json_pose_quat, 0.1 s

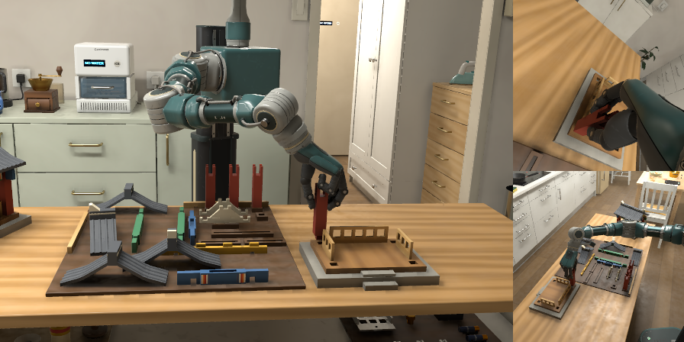R 678 -148 120, -3 1 -100, 45 89 0, 19, tips 15 30 125, 24 64 126, 6 65 125, -10 42 56, -22 42 51. Base. Camera 1577 -860 480, -82 51 -25, 52 86 3
{"arm": {"position": [0.678, -0.148, 0.120], "rotation": [0.014, -0.231, -0.973, -0.002], "gripper": 0.019, "thumb": [0.015, 0.030, 0.125], "index": [0.024, 0.064, 0.126], "middle": [0.006, 0.065, 0.125], "ring": [-0.010, 0.042, 0.056], "little": [-0.022, 0.042, 0.051]}, "base": [0.000, 0.000, 0.000]}

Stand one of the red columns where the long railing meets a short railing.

{"arm": {"position": [0.679, -0.147, 0.119], "rotation": [0.012, -0.230, -0.973, -0.001], "gripper": 0.004, "thumb": [0.017, 0.046, 0.120], "index": [0.023, 0.055, 0.123], "middle": [0.006, 0.059, 0.122], "ring": [-0.010, 0.042, 0.057], "little": [-0.021, 0.041, 0.051]}}
